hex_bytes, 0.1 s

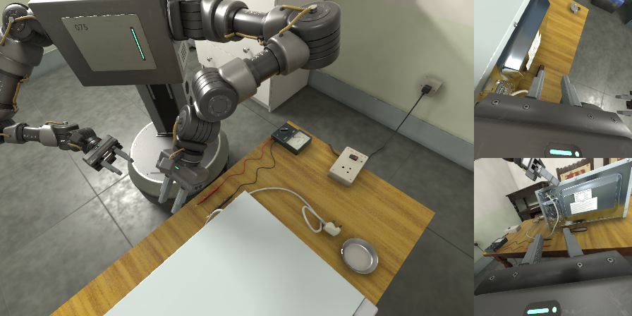R -394 628 440, 84 2 -54, -54 6 -84, 40. L -193 540 264, -43 76 -49, -80 -6 60, 33. Camera 801, -5 81 58, 100 6 0

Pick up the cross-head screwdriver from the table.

800800800800800800A227D48118BB85C74B849B34
